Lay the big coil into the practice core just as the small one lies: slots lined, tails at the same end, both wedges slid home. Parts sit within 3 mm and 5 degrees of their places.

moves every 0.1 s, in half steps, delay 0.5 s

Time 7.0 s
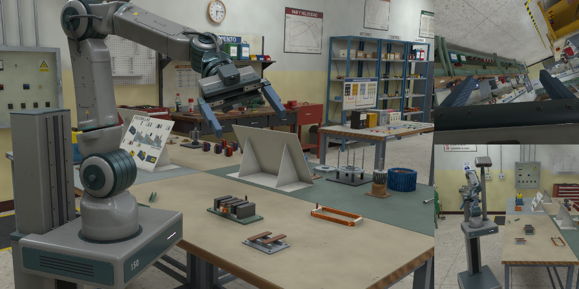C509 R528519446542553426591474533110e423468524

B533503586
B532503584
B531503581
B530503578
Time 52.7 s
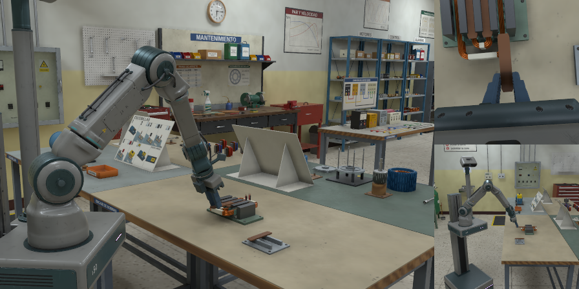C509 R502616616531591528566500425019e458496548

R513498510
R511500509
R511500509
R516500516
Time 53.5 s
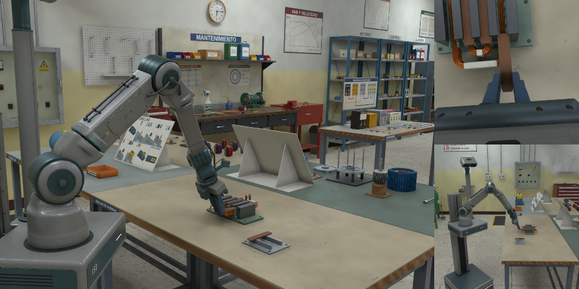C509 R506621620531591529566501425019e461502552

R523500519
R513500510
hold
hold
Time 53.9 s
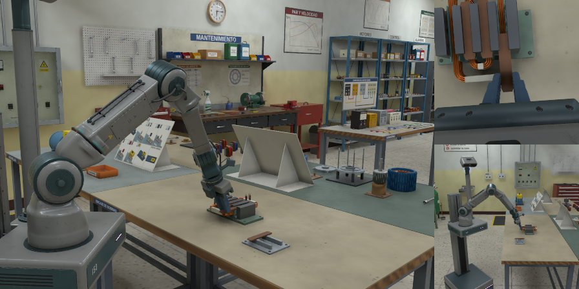C509 R511621625531591528566501425019e466507551

hold
R498498500500500500510
R498498500500500500506
hold
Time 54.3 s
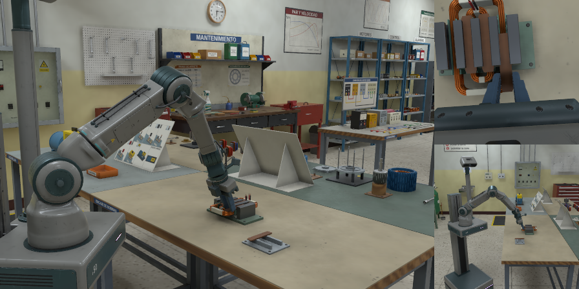C509 R515622627531591528566501425019e469510551

hold
hold
hold
R500500498
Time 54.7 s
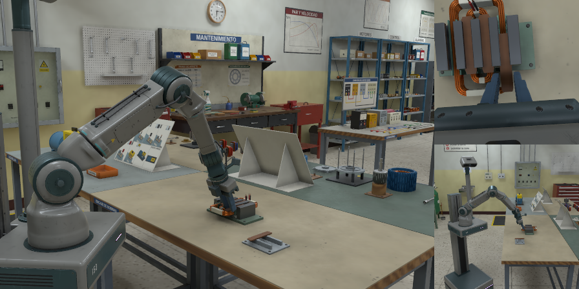C509 R514621628531591528566501425029e469509551

R495500495493500507500
R489500489486500514500
R484500484480500521500
R480500482477500525500
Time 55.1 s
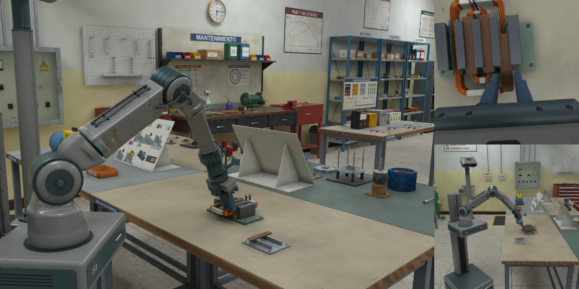C509 R514621628531591528566501425025e468509551

R477500481476500529500
R477500481476500529487
R484502484480500521500
R489502491488498514491e512524502
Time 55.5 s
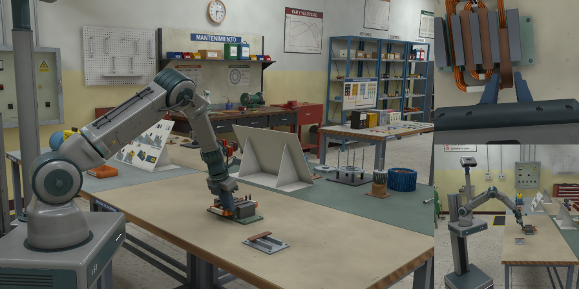C509 R512621625523595520566500425025e472512549

R496502499
R508504503
R518502516
R525500525
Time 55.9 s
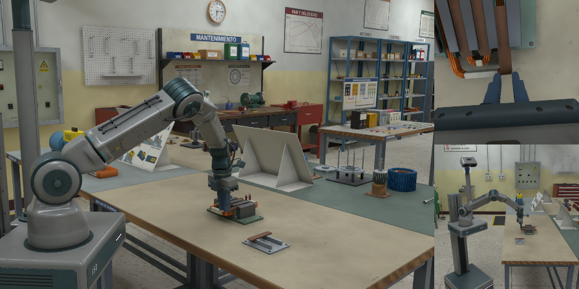C509 R508622622505600504566500425012e477519549

R527500525
R523500519
R516500514
R511500509
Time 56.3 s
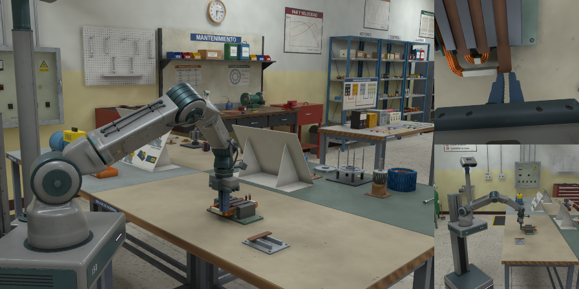C509 R510622623502600502566500425007e478522550

R507500505
hold
hold
hold
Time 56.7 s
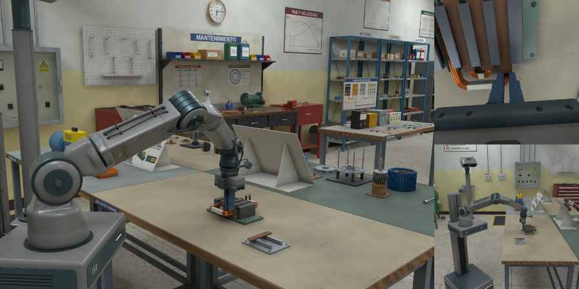C509 R514622627502600502566500425007e479527553

R498490496
R495478493
R494458483502500498500
R498446468503500496508
R511456440507502493500
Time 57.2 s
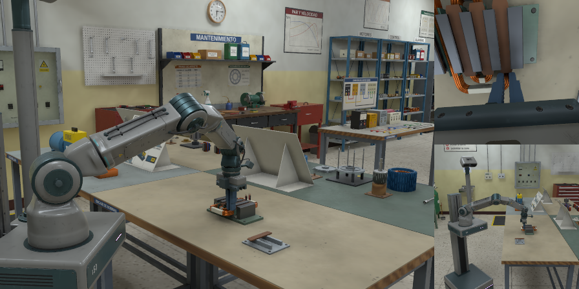C509 R515622628502600502566500425007e479528554

R523478414511502489506e502438417
R531496399512500486500e501444409
R533502399514500484507e495450414
R534506401514500484500
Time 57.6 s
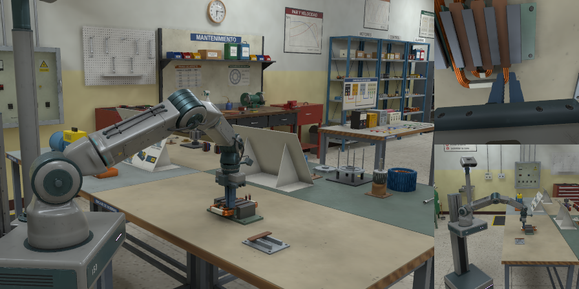C509 R514615624504600503566500425016e477521549

R534506401514500486507
R535508399512500486500
R534512403512500484504
R528520418510500487500
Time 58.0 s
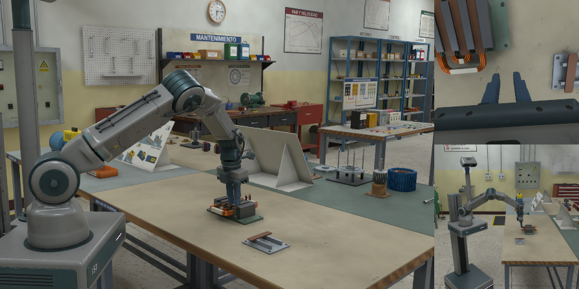C509 R520612605514598512566500425029e477509532

R522528435509500491500
R515530462505500495500
R506526483
R500514498
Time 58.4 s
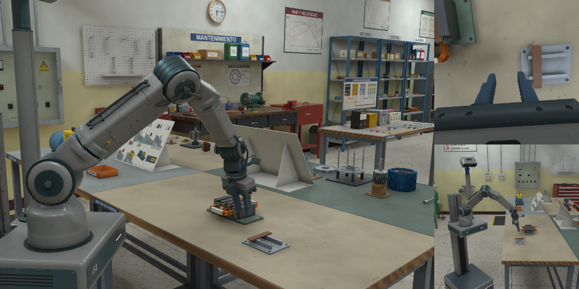C509 R527614584524595521566500425040e474501518

R500504500500500498500
hold
hold
R500506498
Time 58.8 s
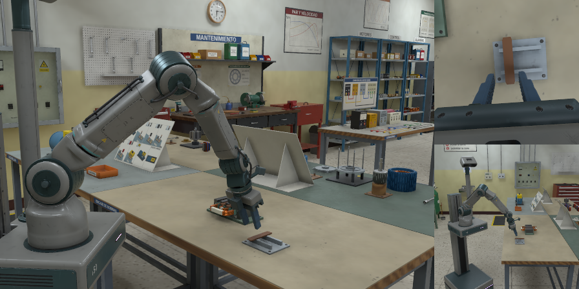C509 R530620575528592525566500425040e475502514

R500514498
R499526496
R499534496
R499530496
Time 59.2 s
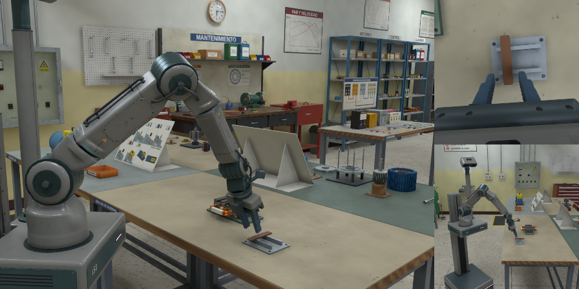C509 R530620575529592525566500425040e474501515

R500520498
hold
R500502500
hold
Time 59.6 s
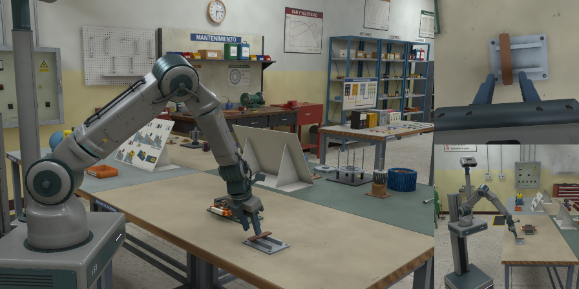C509 R530625574529592525566500425040e476503518

R500500500500500500472
hold
hold
hold
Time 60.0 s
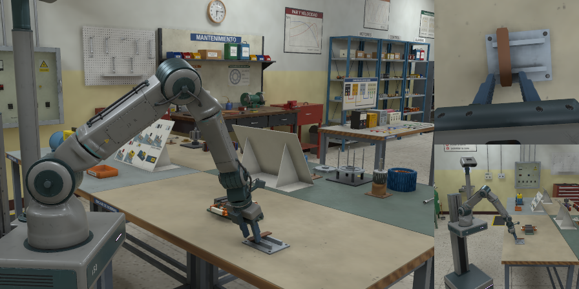C509 R530628574529592525566500425040e476505519

hold
R500500500500500500492
hold
hold
R500490500
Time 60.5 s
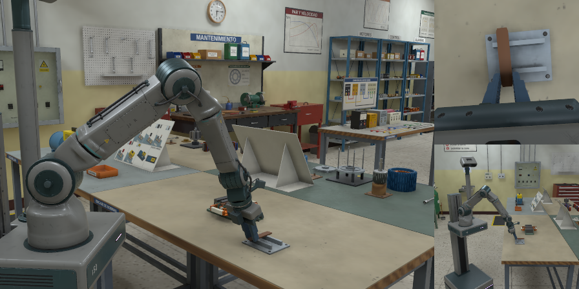C509 R530628574529592525566500425019e476505519

R500476500
R498454502e490482467
R493438507
R477432527
R460438549
R444462570
R437484579
R436498583
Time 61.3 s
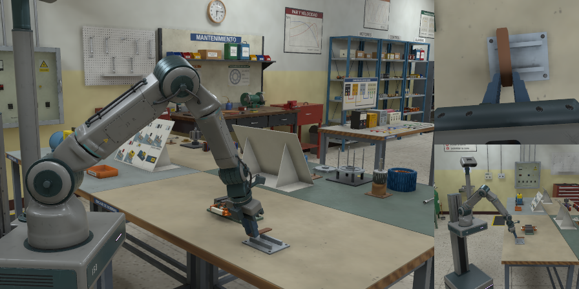C509 R530621575529592525566500425019e474501514

R436500583
R434500581e474496566
R434500581
R434500583
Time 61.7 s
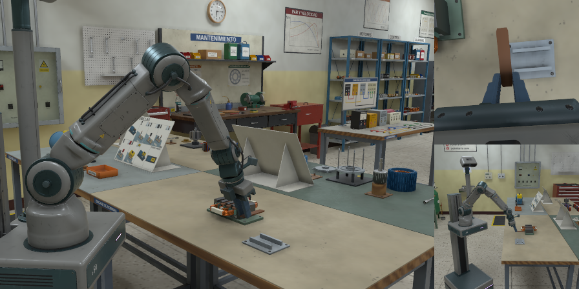C509 R519611588529592525566500425019e467494522

R434500583
R434498583
R437500579
R445506572
